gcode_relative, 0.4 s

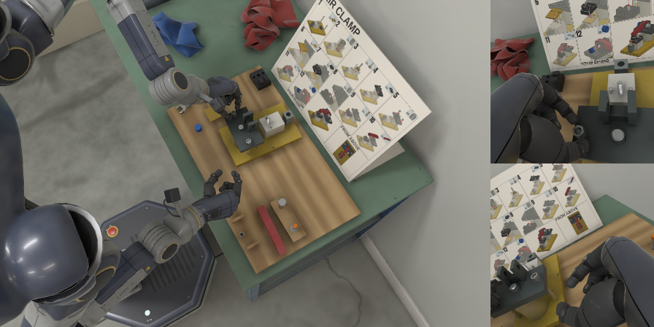R 373 -88 139, 50 73 -47, 83 -57 0, 10, tips 15 29 124, 15 64 125, 6 43 74, -10 40 66, -21 39 59. L 473 69 117, 12 -26 -96, -90 -43 0, 9, tips 15 -29 125, 15 -65 125, 6 -43 73, -10 -41 66, -21 -39 59. Base. Camera 267 -411 1049, 16 33 -93, 88 -48 -2

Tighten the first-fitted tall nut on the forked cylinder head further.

T1 G91 G1 X0.0 Y0.0 Z0.0 A0.0 B0.0 C0.0 S9.7
T2 G91 G1 X-1.4 Y-2.1 Z1.0 A0.3 B-0.1 C18.7 S9.5
T2 M100 (thumb) -0.2 0.0 -1.0
T2 M100 (middle) 0.1 -0.8 1.1
